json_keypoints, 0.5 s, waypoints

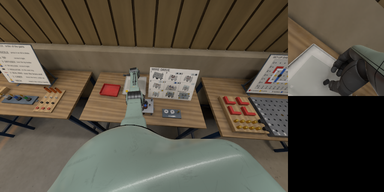R 817 -278 87, 0 1 -100, 86 -51 0, 22, tips 19 36 148, 31 77 149, 8 77 150, -13 48 80. Base. Head -26 56. Camera 93 -31 889, 50 -25 -83, -44 -90 0
{"arm": {"points": [817.3, -279.1, 206.5, 799.0, -267.7, 86.6, 835.5, -289.0, 86.5], "thumb": [19.2, 35.6, 148.3], "index": [30.7, 76.9, 149.5], "middle": [7.8, 77.2, 149.5], "ring": [-13.3, 48.2, 79.5]}, "base": [0.0, 0.0, 0.000], "head": [-0.458, 0.979]}

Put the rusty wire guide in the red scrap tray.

{"arm": {"points": [817.6, -279.3, 206.9, 789.1, -261.8, 87.0, 846.2, -295.3, 86.8], "thumb": [19.1, 8.3, 151.5], "index": [27.7, 106.5, 152.8], "middle": [6.8, 56.0, 124.5], "ring": [-13.3, 48.2, 79.6]}, "head": [-0.455, 0.979]}
